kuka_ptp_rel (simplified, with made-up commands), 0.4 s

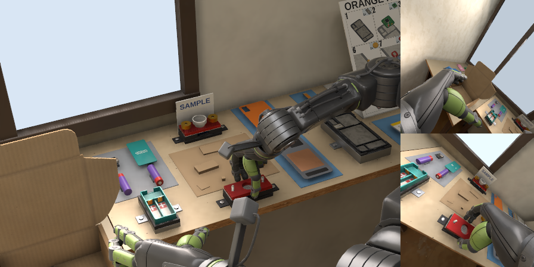R joints 90 12 -90 98 54 -100 102, 495 6 33, -1 -1 -100, 94 -33 0, 48, tips 16 15 125, 24 78 126, 6 77 125, -10 43 56, -22 42 51. L joints -18 53 94 142 89 -90 88, 275 405 289, 76 -53 -38, -60 -79 -9, 96, tips 15 12 123, 21 -106 124, 4 -106 125, -13 -107 122, -28 -104 102. Torso joints 273. Base. Camera -271 795 900, 63 -54 -56, -67 -74 -4

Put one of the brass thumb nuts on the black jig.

R: PTP_REL {A1 0.57, A2 0.25, A3 0.50, A4 0.00, A5 0.49, A6 -0.03, A7 -0.96}
R: GRIP(38.3)
R: SET_thumb({thumb_x -1.1, thumb_y 6.4, thumb_z 0.0})
R: SET_index({index_x 0.0, index_y -5.4, index_z 0.0})
R: SET_middle({middle_x 0.0, middle_y -5.2, middle_z -0.1})
R: SET_ring({ring_x 0.2, ring_y -2.3, ring_z 10.4})
R: SET_little({little_x 0.2, little_y -1.4, little_z 8.7})
